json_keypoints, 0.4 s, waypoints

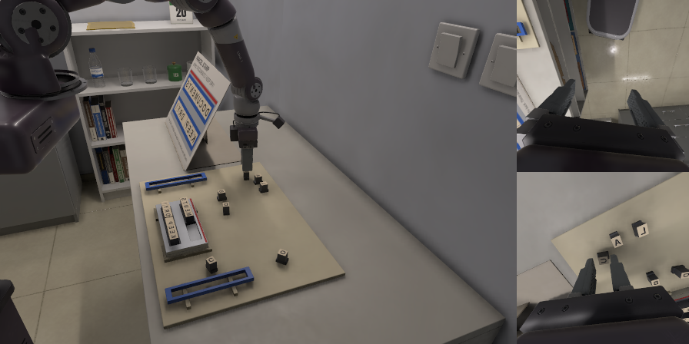R 332 -547 878, 0 0 -100, -100 -3 0, 28. L 350 -16 1031, 0 0 -100, 0 100 0, 94. Base. Camera -559 -495 1381, 86 -8 -51, -9 -100 2
{"right": {"points": [332.4, -547.3, 998.5, 356.0, -546.5, 878.4, 307.9, -547.9, 878.6]}, "left": {"points": [350.7, -16.4, 1151.1, 350.5, 40.8, 1031.2, 350.5, -73.2, 1031.0]}, "base": [0.0, 0.0, 0.000]}

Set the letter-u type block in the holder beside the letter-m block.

{"right": {"points": [331.1, -549.0, 979.0, 354.7, -548.2, 859.0, 306.6, -549.5, 859.1]}, "left": {"points": [350.5, -16.6, 1151.1, 350.4, 40.6, 1031.1, 350.4, -73.4, 1031.0]}}
